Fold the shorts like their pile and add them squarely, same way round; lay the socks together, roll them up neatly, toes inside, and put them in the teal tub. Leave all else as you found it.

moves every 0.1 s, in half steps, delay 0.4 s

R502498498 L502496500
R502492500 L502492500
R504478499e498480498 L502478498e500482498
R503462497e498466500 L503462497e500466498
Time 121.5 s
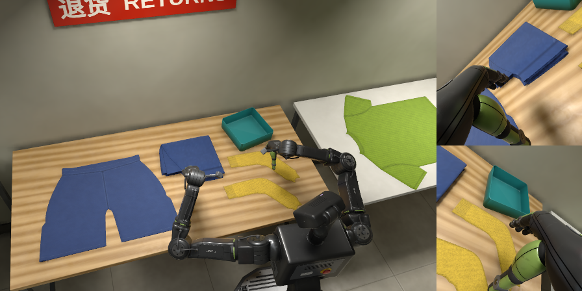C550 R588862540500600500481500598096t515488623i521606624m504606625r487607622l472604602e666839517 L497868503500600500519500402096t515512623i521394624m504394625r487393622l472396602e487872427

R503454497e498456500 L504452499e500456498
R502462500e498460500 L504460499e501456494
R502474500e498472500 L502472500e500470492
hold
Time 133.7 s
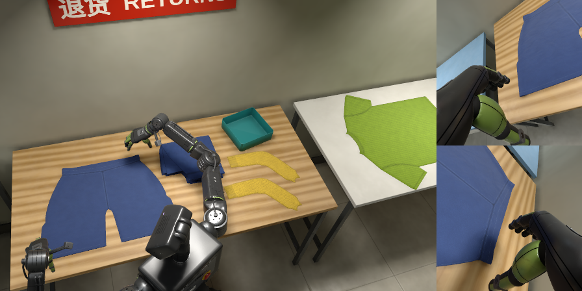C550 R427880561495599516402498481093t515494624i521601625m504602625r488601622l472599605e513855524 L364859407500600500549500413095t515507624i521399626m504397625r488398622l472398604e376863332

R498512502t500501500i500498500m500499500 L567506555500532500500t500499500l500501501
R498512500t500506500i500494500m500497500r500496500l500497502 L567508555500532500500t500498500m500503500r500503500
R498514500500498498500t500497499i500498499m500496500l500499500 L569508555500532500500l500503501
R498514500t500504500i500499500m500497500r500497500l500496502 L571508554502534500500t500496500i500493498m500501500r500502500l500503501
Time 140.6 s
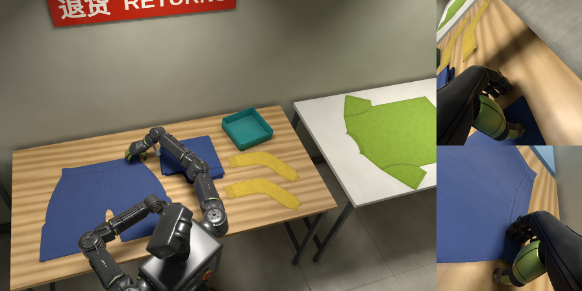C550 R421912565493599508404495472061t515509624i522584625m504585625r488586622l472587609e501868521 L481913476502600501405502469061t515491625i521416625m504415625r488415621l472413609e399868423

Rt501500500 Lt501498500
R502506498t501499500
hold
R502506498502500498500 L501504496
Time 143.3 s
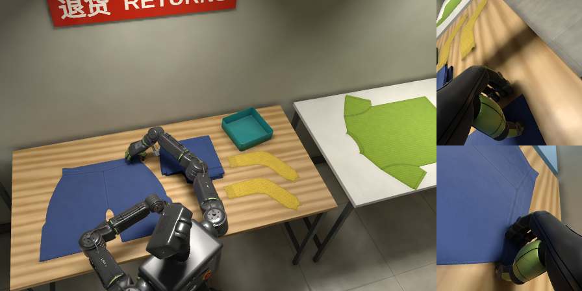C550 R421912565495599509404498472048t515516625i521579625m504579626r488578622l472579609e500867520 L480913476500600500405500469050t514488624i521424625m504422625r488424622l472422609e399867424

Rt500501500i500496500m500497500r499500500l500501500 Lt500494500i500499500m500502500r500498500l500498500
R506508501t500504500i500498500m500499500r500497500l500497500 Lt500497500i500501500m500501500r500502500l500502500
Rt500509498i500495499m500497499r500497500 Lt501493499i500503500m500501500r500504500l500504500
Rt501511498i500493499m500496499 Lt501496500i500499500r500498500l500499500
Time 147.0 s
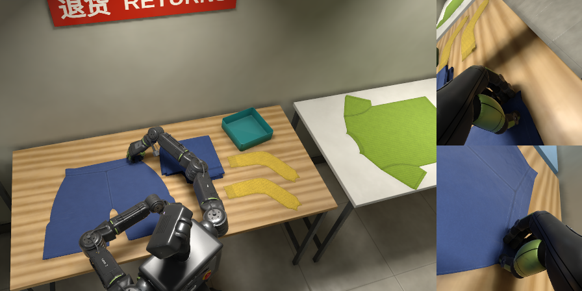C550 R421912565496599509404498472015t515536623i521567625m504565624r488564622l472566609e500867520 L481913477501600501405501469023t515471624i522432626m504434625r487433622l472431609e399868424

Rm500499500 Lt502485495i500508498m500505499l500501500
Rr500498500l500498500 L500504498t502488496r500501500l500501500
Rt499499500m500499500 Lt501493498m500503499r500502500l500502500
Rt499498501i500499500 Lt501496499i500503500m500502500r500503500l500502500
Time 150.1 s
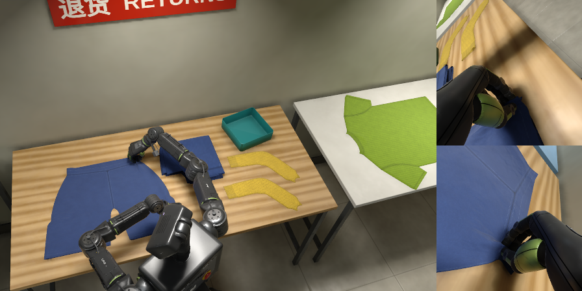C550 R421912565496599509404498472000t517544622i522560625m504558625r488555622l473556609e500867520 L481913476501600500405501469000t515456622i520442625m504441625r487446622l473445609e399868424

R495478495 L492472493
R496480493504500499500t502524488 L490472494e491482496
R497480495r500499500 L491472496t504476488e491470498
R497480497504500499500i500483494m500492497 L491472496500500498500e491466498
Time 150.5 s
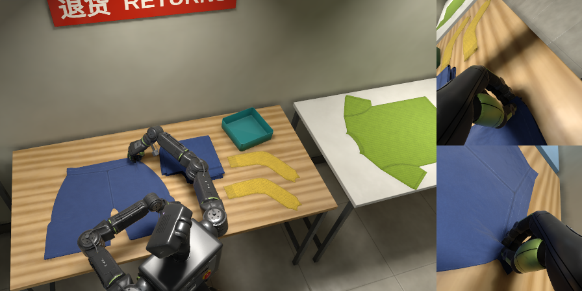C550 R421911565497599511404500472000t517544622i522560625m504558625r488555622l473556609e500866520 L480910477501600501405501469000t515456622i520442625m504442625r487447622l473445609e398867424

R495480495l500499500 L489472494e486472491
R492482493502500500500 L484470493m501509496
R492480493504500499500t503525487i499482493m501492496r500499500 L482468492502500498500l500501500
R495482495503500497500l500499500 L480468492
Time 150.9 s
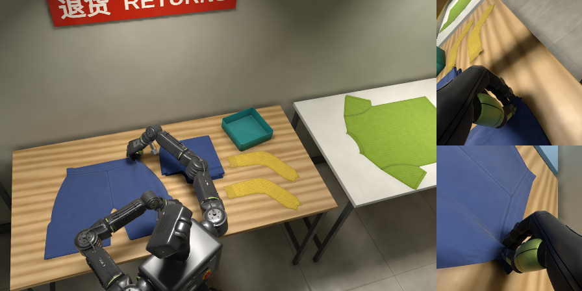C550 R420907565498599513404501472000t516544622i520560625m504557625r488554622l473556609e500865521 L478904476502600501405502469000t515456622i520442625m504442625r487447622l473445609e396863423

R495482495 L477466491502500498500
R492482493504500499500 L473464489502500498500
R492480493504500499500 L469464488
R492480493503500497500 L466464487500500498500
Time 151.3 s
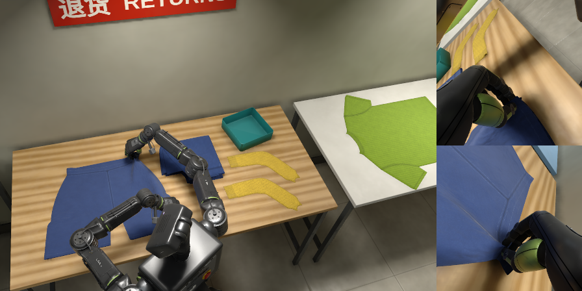C550 R418904564498599515404503472000t516544622i520560625m504557625r488554622l473556609e500863521 L475898475504600501405504469000t515456622i520441625m504442625r487447622l473445609e393858420

R492482493503500497500 L464466485499500496500
R490484494 L460468484
R490484494503500497500 L458468485502500498500
R492484493 L458470485502500498500
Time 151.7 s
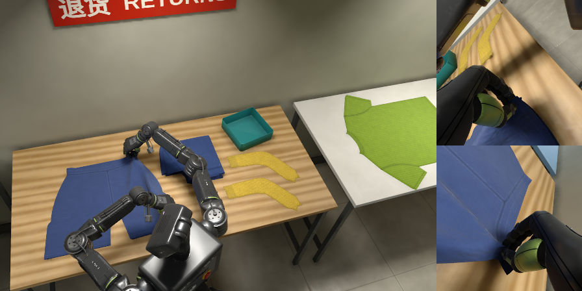C550 R417900564500599517404505472000t516544622i519560625m504557625r488553622l472555609e498861521 L468890473505600502405506469000t515456622i520441625m505441625r487447622l472446609e389856417

R492486491503502497500 L460472484502500498500
R492486491 L460476484502500498500
R490486494504500499500 L458480485
R493486495504500499500 L458482485500500498500
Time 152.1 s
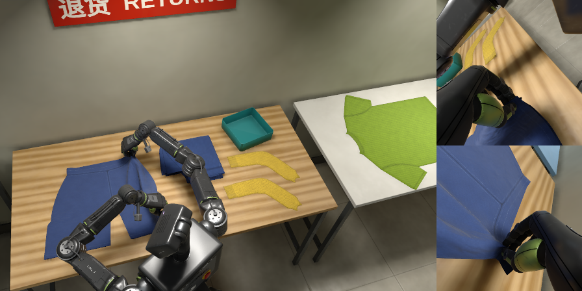C550 R415897563502598519404507472000t516544622i519560625m504557625r488553622l472555609e496859520 L459883470508600503405509469000t515456622i520441625m505441625r487447622l472446609e384855411

R492488493503500497500 L458482485
R492488493503500497500 L458484485502500498500
R490488494503500497500 L460486484
R490488494503500497500 L458486485500500498500
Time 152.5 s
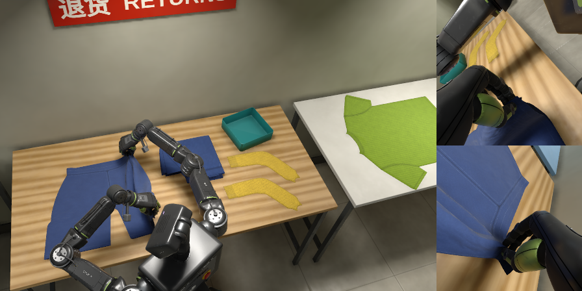C550 R413895562503598521404509473000t516544622i519560625m504557625r488553622l472555609e494857520 L450878467510599503405510469000t515456622i520441625m505441625r487447622l472446609e380855404

R492490493 L457486483500500498500
R492492493504500499500 L460488484502500498500
R492492493503500497500 L460488484
R492490493 L460490484500500498500
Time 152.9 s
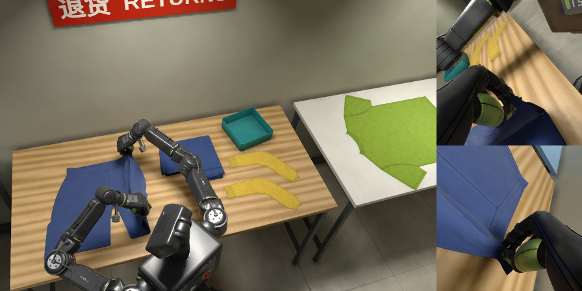C550 R411893561505597523404512473000t516544622i519560625m504557625r488553622l472555609e492856519 L441875465512599504406512469000t515456622i520441625m505441625r487447622l472446609e377856398

R493490495502500500500 L462492484500500498500
R493492495504500499500 L464492485
R495494495503500497500 L464492487502500500500
R495494495 L466494487502500498500
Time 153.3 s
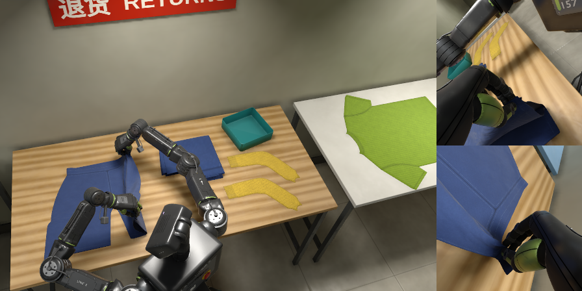C550 R409891561507597525405514474000t516544622i519560625m504557625r488553622l472555609e490854518 L431873461513599504406514469000t515456622i520441625m505441625r487447622l472446609e374856393

R495494495 L468496486
R497494495502500500500 L470496486
R497494495 L471496488500500500500
R497496497502502498500 L475496489
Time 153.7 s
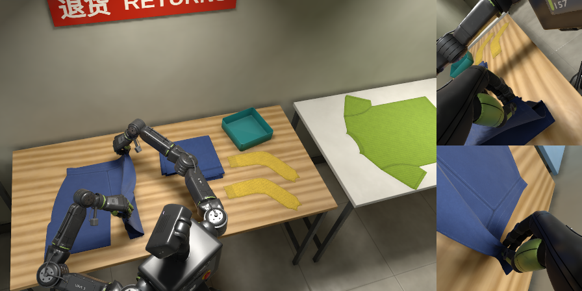C550 R408890560508596527405515474000t516544622i519560625m504557625r488553622l472555609e488853517 L424872459514599505406515469000t515456622i520441625m505441625r487447622l472446609e373857388

R497496497 L479498490
R499496496502500500500 L489498494
L497498497500500498500
hold
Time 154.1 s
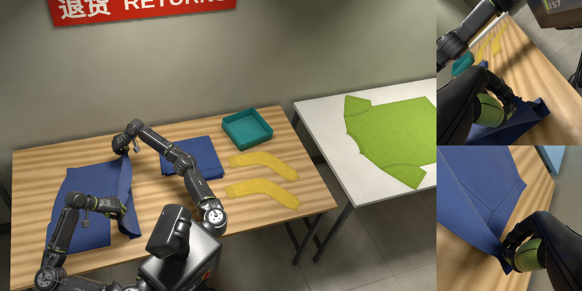C550 R406890560509596528405516474000t516544622i519560625m504557625r488553622l472555609e486852516 L416871456516599505406517469000t515456622i520441625m505441625r487447622l472446609e372858384

hold
hold
hold
hold
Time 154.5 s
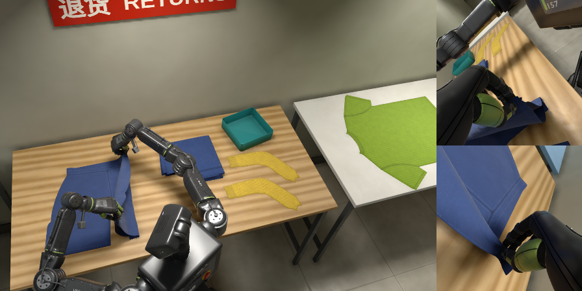C550 R406889560510595528405517475000t516544622i519560625m504557625r488553622l472555609e486852516 L414871456517598505406518470000t515456622i520441625m505441625r487447622l472446609e371858383

hold
hold
hold
hold
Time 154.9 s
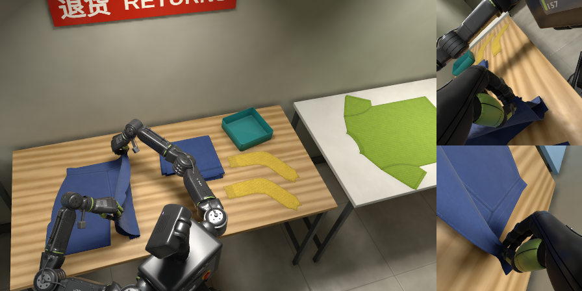C550 R406889560510595528405517475000t516544622i519560625m504557625r488553622l472555609e486852516 L414871456517598505406517470000t515456622i520441625m505441625r487447622l472446609e371859383

B502503500
B507512500
B513524500
L490500494502500500500 B520536499
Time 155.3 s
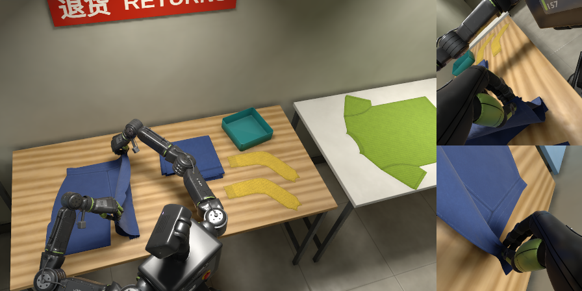C550 R406889560510595528405517475000t516544622i519560625m504557625r488553622l472555609e486852516 L414871456517598505406517470000t515456622i520441625m505441625r487447622l472446609e371859383

B525545500
B528550500
B529551499
B528550499
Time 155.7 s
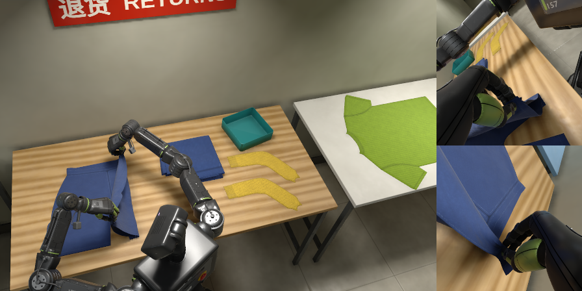C550 R399889557509596528405517475000t516544622i519560625m504557625r488553622l472555609e480852514 L408871454516599505406517470000t515456622i520441625m505441625r487447622l472446609e366859381

B525545499
B521537500
B515526500
B508514500
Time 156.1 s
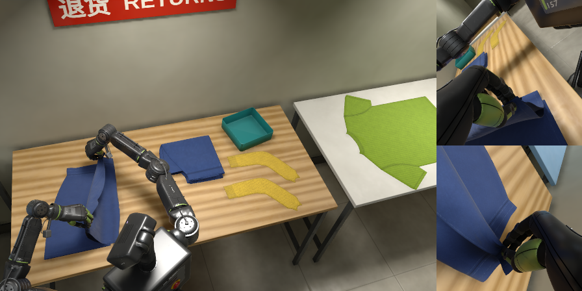C550 R374889549510595529405517475000t516544622i519560625m504557625r488553622l472555609e457852506 L382872445517598505406518470000t515456622i520441625m505441625r487447622l472446609e343859373

hold
hold
R504498499
hold
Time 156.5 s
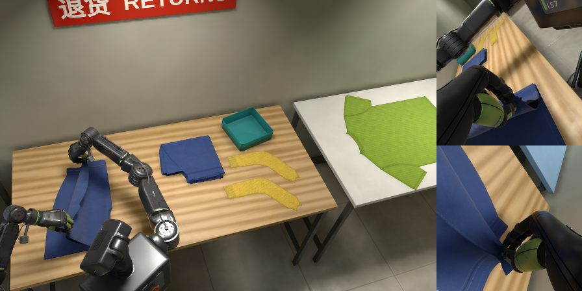C550 R358889543510595529405518475000t516544622i519560625m504557625r488553622l472555609e440852500 L366872439517598506406518470000t515456622i520441625m505441625r487447622l472446609e325858367

hold
hold
hold
hold
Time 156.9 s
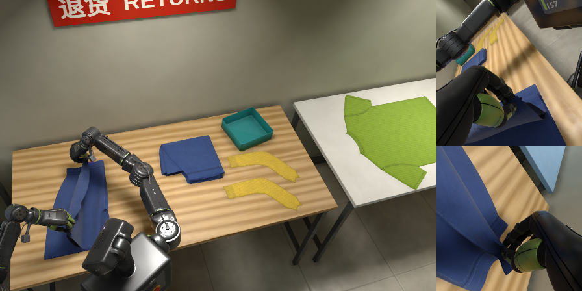C550 R360889544510595528405517475000t516544622i519560625m504557625r488553622l472555609e439852500 L368871440516599505406517470000t515456622i520441625m505441625r487447622l472446609e324858367

hold
R502498498
L500498498
hold
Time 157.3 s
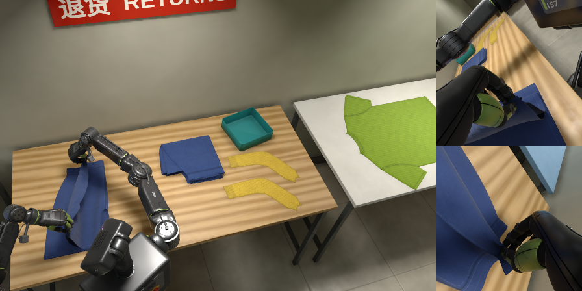C550 R358889544510595528405517475000t516544622i519560625m504557625r488553622l472555609e438852500 L367872440517598505406517470000t515456622i520441625m505441625r487447622l472446609e324859367

hold
hold
hold
hold
hold
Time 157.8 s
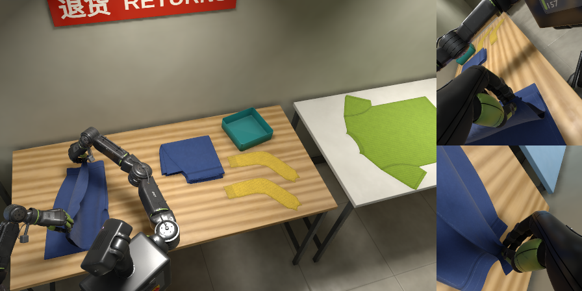C550 R359890544510595528405517475000t516544622i519560625m504557625r488553622l472555609e438852500 L367871440516598505406517470000t515456622i520441625m505441625r487447622l472446609e324859367

hold
R505496497 L506498499 B501501500
R508496498 L508498500 B502503500
R510498500 L510498500 B503504500
R512498499 L512498499 B504505500
R516498501 L516498501 B505506500
R521498502 L519498502 B505508500
R521498502 L521498502 B506509500
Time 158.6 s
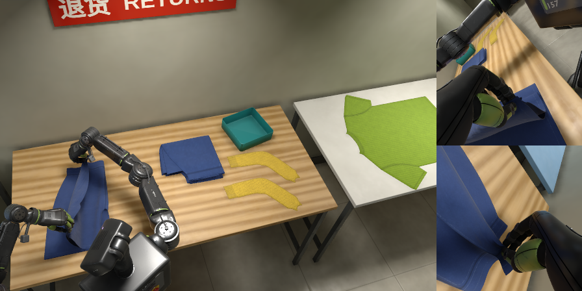C550 R359889544510595528405517475000t516544622i519560625m504557625r488553622l472555609e438852500 L367871440516599505406517470000t515456622i520441625m505441625r487447622l472446609e323859367

R523496501 L522498499 B507509500
R525496503 L525498501 B508510500
R528498506 L528498504 B508511500
R529498504 L529498504 B509512500
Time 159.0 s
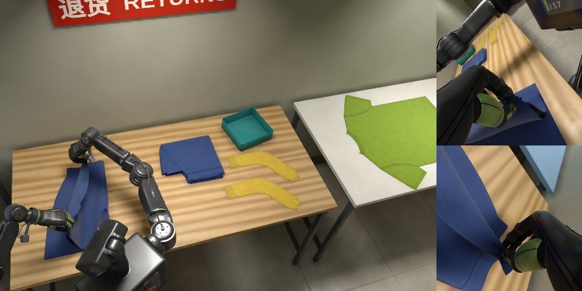C550 R359890544510595528405517475000t516544622i519560625m504557625r488553622l472555609e439853501 L367872440516599505406517470000t515456622i520441625m505441625r487447622l472446609e320859368

R529496502 L529496504 B509512500
R531496503 L529496504 B509513500
R531498503 L531498503 B509513500
R533498503 L531498503 B510513500
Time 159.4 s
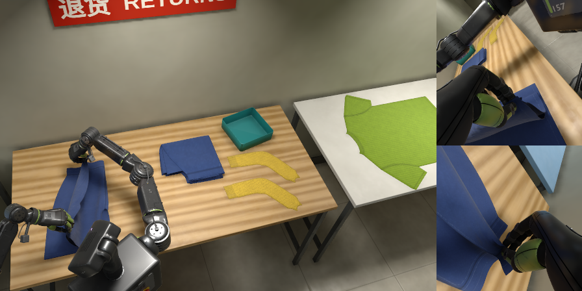C550 R359890544510595529405517475000t516544622i519560625m504557625r488553622l472555609e439854502 L367872440516599505406517470000t515456622i520441625m505441625r487447622l472446609e316859369

R531496503 L531498503 B510513500
R532498505 L531498503 B510513500
R529498504 L529498502e505494513 B509513500
R529496504 L529498502e505492513 B509512500
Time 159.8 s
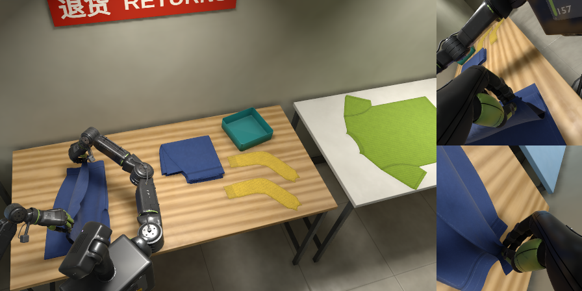C550 R359890544510595529405517475000t516544622i519560625m504557625r488553622l472555609e439856503 L367871440516599505406517470000t515456622i520441625m505441625r487447622l472446609e310859371

R529496504 L529496502e505492513 B509512500
R528496504 L527498502 B508511500
R523498503 L525498503 B507510500
R523496501 L523498501 B507510500
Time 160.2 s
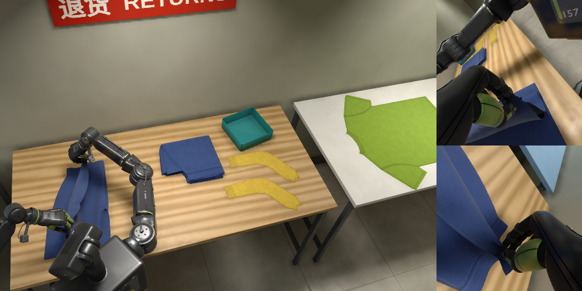C550 R358890544510595528405517475000t516544622i519560625m504557625r488553622l472555609e439857503 L366872440516599505406517470000t515456622i520441625m505441625r487447622l472446609e304858373

R523496501 L521498502 B507509500
R516498501 L516498501 B506507500
R515498501 L515496501 B504506500
R515498501 L514496499 B503505500
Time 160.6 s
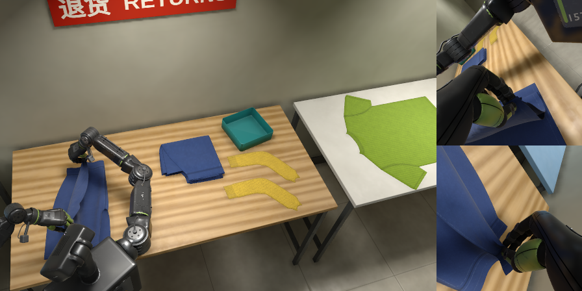C550 R358890544510595529405517475000t516544622i519560625m504557625r488553622l472555609e438857502 L367871440516599505406517470000t515456622i520441625m505441625r487447622l472446609e300856375

R510496498 L512498497 B503504500
R506496499 L505498497 B502503500
L502498498
R502496498
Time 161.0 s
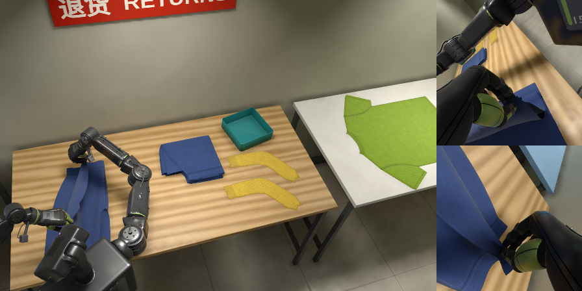C550 R358890544510595528405517475000t516544622i519560625m504557625r488553622l472555609e437858501 L366871440516599505406517470000t515456622i520441625m505441625r487447622l472446609e297856376

hold
hold
hold
hold
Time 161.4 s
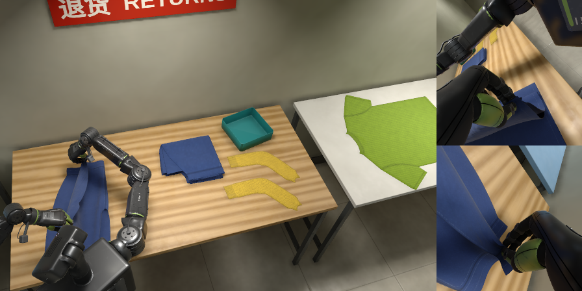C550 R358890544510595528405517475000t516544622i519560625m504557625r488553622l472555609e437858501 L366872440516598505406517470000t515456622i520441625m505441625r487447622l472446609e295856377

hold
hold
hold
R502498498502500498500 L506502499502500498500
